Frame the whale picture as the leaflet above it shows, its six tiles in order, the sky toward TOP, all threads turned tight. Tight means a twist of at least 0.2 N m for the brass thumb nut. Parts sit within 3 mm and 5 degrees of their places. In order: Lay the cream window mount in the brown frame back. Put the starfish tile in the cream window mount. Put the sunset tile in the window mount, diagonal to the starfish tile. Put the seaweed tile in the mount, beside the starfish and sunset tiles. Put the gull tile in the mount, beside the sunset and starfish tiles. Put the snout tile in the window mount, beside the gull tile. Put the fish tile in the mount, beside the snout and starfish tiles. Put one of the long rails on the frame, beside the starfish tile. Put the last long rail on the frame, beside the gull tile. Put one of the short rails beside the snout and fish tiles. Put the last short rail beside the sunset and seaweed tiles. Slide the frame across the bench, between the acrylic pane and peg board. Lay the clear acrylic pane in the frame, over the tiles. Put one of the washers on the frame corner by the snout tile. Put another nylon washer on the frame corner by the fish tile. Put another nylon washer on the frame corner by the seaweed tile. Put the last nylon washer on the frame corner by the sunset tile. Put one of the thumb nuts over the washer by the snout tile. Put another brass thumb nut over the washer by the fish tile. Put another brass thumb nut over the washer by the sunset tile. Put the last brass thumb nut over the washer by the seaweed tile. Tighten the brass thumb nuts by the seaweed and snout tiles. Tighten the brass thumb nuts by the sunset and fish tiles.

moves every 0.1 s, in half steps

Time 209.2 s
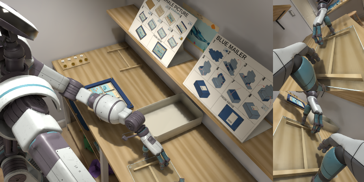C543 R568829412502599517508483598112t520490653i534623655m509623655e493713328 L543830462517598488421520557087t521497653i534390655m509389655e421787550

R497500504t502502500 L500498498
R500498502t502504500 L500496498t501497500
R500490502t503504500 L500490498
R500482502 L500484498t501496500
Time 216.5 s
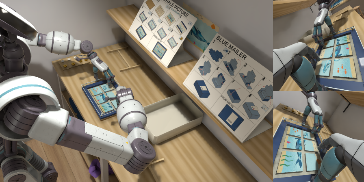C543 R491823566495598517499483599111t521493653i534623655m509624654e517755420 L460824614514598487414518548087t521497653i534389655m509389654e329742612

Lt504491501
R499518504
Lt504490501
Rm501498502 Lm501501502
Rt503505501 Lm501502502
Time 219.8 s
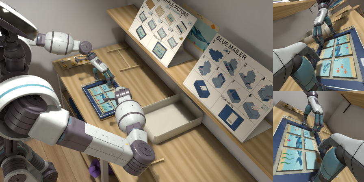C543 R491824565499599516499484599111t521492653i534623655m509623655e516757419 L461825613517598489415520549085t521495653i534389655m509389655e328741612

R498504502 L503506494
hold
R500500502 L505502495
R501498506 L505502497
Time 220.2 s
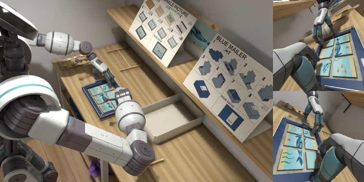C543 R491824565499599516499484599110t522493653i534623655m509623655e516757418 L461825614516598489415520549085t521495653i534389655m509389655e328742612

R499498508 L504502499t503492501
R495498507 L500500500
R493498505t503508501 L498500498
R493498505 L498500498
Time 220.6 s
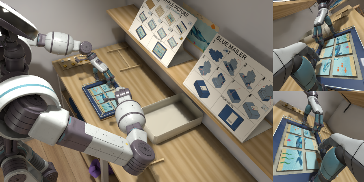C543 R491824565499599516499484599110t521493653i534623655m509623655e516757419 L460825614516598489415520549084t521494653i534389655m509389655e328742612

R493498503t503508501 L499500494
R494498501 L499500494t503493501
R494498499 L499500492
R496498499 L502500490t504494501
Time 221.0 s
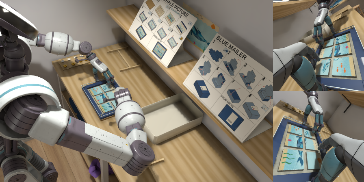C543 R490824565499599516499484599109t521494653i534623655m509623655e516757419 L460825614517598489415520549085t521495654i534389655m509389655e328741612

R500498500t504507502 L503500492
R502500500 L505500493
R502502502 L505504495t505492500
R499506504t504506502 L503508496
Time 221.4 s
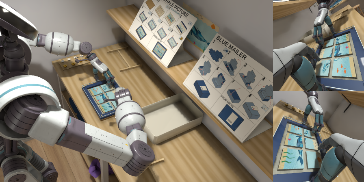C543 R491825565499599516499484599109t521494653i534623655m509623655e516757418 L461826613516598489415520549086t521496653i534389655m509389655e328742612

R497508506 L500512498
R497508506 L500512498
R497504506t504506501
hold
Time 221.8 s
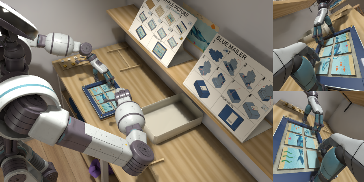C543 R491826565499599516499484599111t521492653i534623655m509623655e515758419 L460827614516598489415520549085t522495653i534389655m509389655e328743612

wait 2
R498498502
L501500496
R500500500 L500502498
R500500498 L500502500
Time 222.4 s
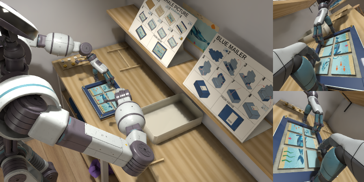C543 R491826565499599516499484599110t522494653i534623655m509623655e515758419 L460828614516598489415520549084t522494653i534389655m509389655e328743612

R500500498t503506502 L500502502
R500500498e505494497 L498500502t503494500
R503498496t502504501e505494497 L498500502t502495500
R503494496 L497496504
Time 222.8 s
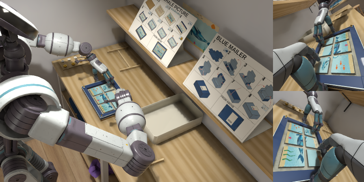C543 R491826564499599516499484599107t523496654i534623655m509623655e516757418 L460828615517598489415520548082t523491653i534389655m509389655e328743612

R502486498t501502500 L499486504t501497500
R500476498t500501500 L500476502t500499501
R500464498t499500500 L500464500
R500456500t499499500 L498456498t499501500
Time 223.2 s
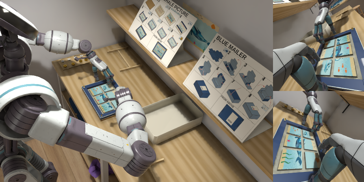C543 R491821563499599517499483599106t524497654i534623655m509623655e517756417 L460823615517598489415520548081t524490654i534389655m509389655e327740613

R500456502t498496499 L500454500t498504500e494468513
R500464502 L500464498t498504499
R500480500 L500480500
R500490502
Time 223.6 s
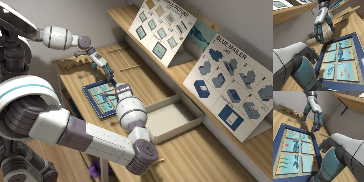C543 R491814564499599516499484599110t522493653i534623655m509623655e519753417 L460815615517598489415520548084t522494653i534389655m509389655e325735614

hold
Lt500501500
hold
Lt499503500i498497500m499507498
Lt500508501i495491501m498527489
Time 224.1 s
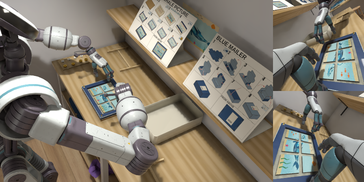C543 R491814564499599516499484599110t522493653i534623655m509623655e519753417 L460815615517598489415520548085t521496653i533388655m509393653e326735614

Lt500514500i493486500m498551463
Lt500515499i490489499m500547446
Lt500511498i492491497m501528452
hold
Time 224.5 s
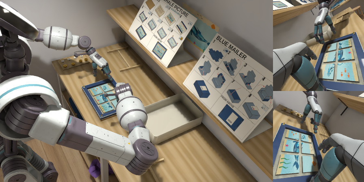C543 R491814564499599516499484599110t522493653i534623655m509623655e519753417 L460815615517598489415520548082t521512652i522374654m508445598e326735614

Lm501501491
Lm500500497
Lt500495501i500501500
L501500508502498502500t500492502i500504501
L503502519502492502500t500489501i500507500
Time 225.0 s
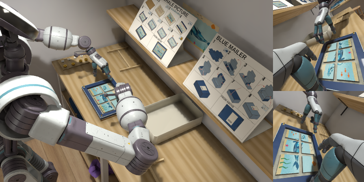C543 R491814564499599516499484599110t522493653i534623655m509623655e519753417 L460815615516598489414519548077t521509653i522378655m508445593e326735615

L503502539500484502500t500489500i500507499
L502506557502478502500t500489500i500508499
L502506571502472502500t500490499i500508499
L501508577502468502500t500490500i500509500
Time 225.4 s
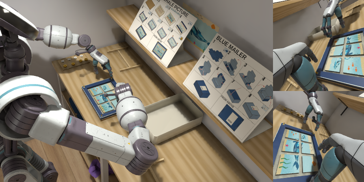C543 R491814564499599516499484599110t522493653i534623655m509623655e519753417 L460816626516598492408518534059t521496653i522388655m508445593e326734615

L496508581501468504500t500491498i499510496
L495508578503466505500t501490492i501511491
L489508577503464505500t502489484i502510486
L482510578503464505500t502490482i503509484
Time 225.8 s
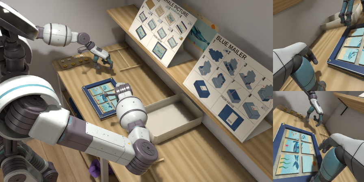C543 R491814564499599516499484599110t522493653i534623655m509623655e519753417 L459818644514599496402514510037t523482646i523403646m508445593e326733616

L478510577501464504500t501493487i502509489
L475510575501462504500t501493494i502509495e495478505
L469510572501462504500t500494498i500503499e491476505
L463510571501462504500t500498500i500504500e491478505
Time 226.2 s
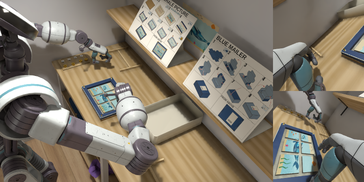C543 R491814564499599516499484599110t522493653i534623655m509623655e519753417 L455820658511599500402511487024t524474633i525413635m508445593e325729616

L458512566501462506500i500502500
L454508565501462506500t500499500
L449506562501462504500t500499500
L445506557499464504500t501495498i501505498m500500498
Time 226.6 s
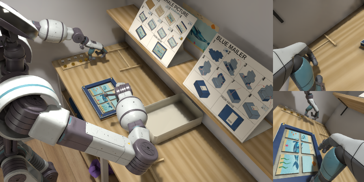C543 R491814564499599516499484599110t522493653i534623655m509623655e519753417 L444822674507600502410507457021t524471633i525415635m508446593e322725617

L442502553499464504500t500499500i500501500m501500500
L437502550499464506500t500498500i500502500
L435502548499464506500i500497501m500500501
L434504543497466504500i500498500
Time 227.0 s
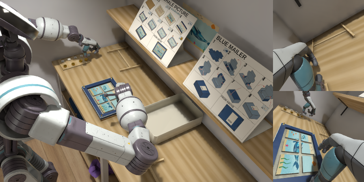C543 R491814564499599516499484599110t522493653i534623655m509623655e519753417 L432822684504600502422504437017t524469633i526417635m509446593e318722616

L432508541497468504500
L428512538499468504500
L432516531499470504500
L434518527497472504500
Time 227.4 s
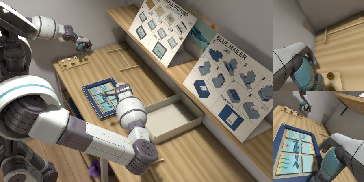C543 R491814564499599516499484599110t522493653i534623655m509623655e519753417 L416825693501600501442501419018t524468633i526415635m508446593e314718616

L448516521497478504500
L465512514500486502500
L481506507
L493502503500498500500
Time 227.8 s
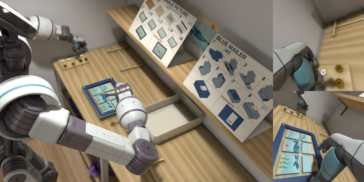C543 R491814564499599516499484599110t522493653i534623655m509623655e519753417 L407827696500600500451500413018t524468633i526415635m508446593e313717615

hold
hold
L506508501500500502500
L510518500
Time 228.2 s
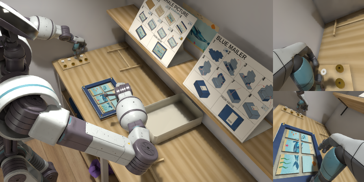C543 R491814564499599516499484599110t522493653i534623655m509623655e519753417 L407828696499600500451499413018t524468633i526415635m508446593e313718615

L510526500
L508528501502498500500
L504524503
L502518500
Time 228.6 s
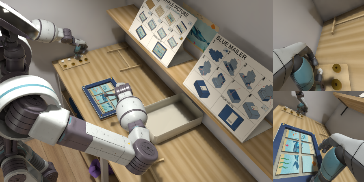C543 R491814564499599516499484599110t522493653i534623655m509623655e519753417 L409834696499600500452499412018t524468633i526415635m508446593e315723615

L500508500
hold
hold
Lt500499500i500501500
Lt500495500i500504500
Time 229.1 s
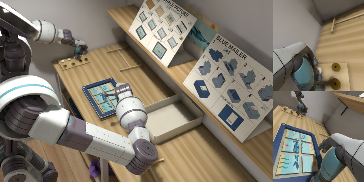C543 R491814564499599516499484599110t522493653i534623655m509623655e519753417 L409835696499600500452500412018t524468633i526415635m508446593e316724615

hold
Li500504500
Li501504500
Lt500499500i501504500
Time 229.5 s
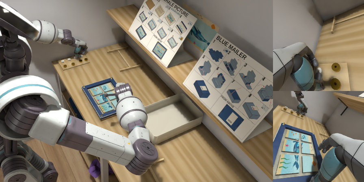C543 R491814564499599516499484599110t522493653i534623655m509623655e519753417 L409835696499600500452500412010t524464633i526420635m508446593e316724615

Lt500499500i501504500
Lt500498500i500504500
Lt500497500i500504500
Lt500497500i500504500
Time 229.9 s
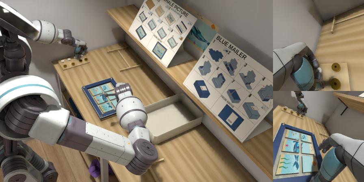C543 R491814564499599516499484599110t522493653i534623655m509623655e519753417 L409835696499600500452500412006t524462633i527425635m508446593e316724615

Lt500496500i500504500
Lt500501500i500501500
Lt500499499i500501499m500500499
Lt500497498i500503498m500501496
hold
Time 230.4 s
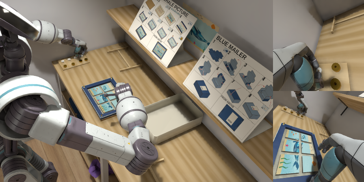C543 R491814564499599516499484599110t522493653i534623655m509623655e519753417 L409835696499600500452500412005t524461633i527426635m508446592e316724615

Lt500496499m500500496
Lm500500496
Li501504499m500500496
Lm500500496
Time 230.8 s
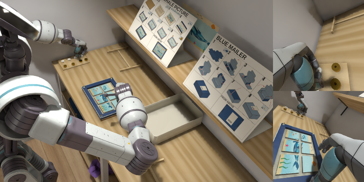C543 R491814564499599516499484599110t522493653i534623655m509623655e519753417 L409835696499600500452500412004t524461633i527426635m509446586e316724615

hold
L500498500m500500497
L500492500
L500486500m500499497
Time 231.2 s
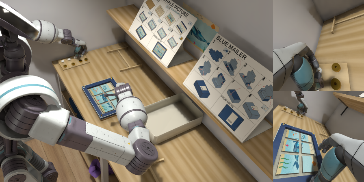C543 R491814564499599516499484599110t522493653i534623655m509623655e519753417 L409834696499600500452500412004t524461634i527427636m509446583e315724615

L500482500
L500480500
L500482502
L500490502
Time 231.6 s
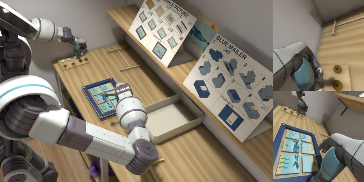C543 R491814564499599516499484599110t522493653i534623655m509623655e519753417 L409830696499600500452500412005t524461634i527427636m509445581e314721615

L500498500
hold
hold
L508498489
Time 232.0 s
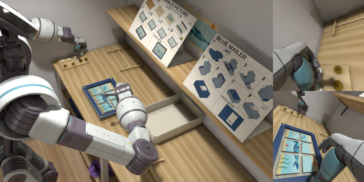C543 R491814564499599516499484599110t522493653i534623655m509623655e519753417 L409830696499600500452500412005t524461634i527427636m509445581e314721615

L520496477
L537494460
L550494446
L565494428e512512502
